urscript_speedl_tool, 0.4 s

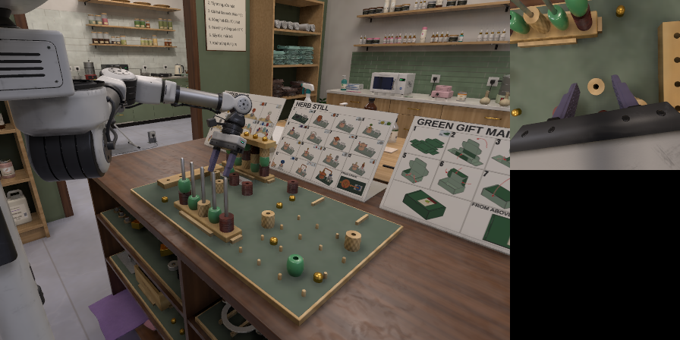R -114 343 884, -30 87 -40, -81 0 59, 56. Base. Camera 431, 0 36 93, 100 -1 0

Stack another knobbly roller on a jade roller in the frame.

speedl(in_tool([-0.035, -0.004, 0.077, 0.00, 0.00, 0.00]), a=5)
rq_move(125)
set_base([0.000, 0.000, 0.000])
